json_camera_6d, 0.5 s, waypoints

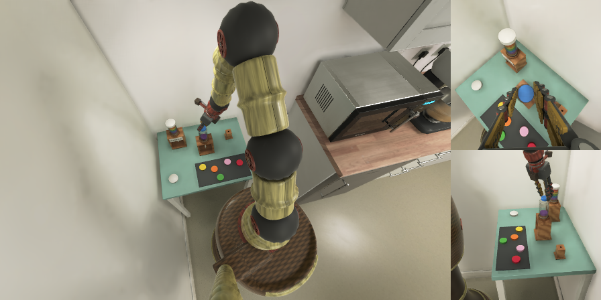R -126 -133 1006, -37 24 90, 50 -76 41, 37. Camera 1086, 0 -47 -88
{"arm": {"position": [-0.126, -0.133, 1.006], "rotation": [-0.784, -0.599, -0.164, 0.499, -0.765, 0.408], "gripper": 0.037}}

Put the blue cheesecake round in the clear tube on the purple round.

{"arm": {"position": [-0.126, -0.128, 1.013], "rotation": [-0.784, -0.599, -0.164, 0.499, -0.765, 0.408], "gripper": 0.053}}
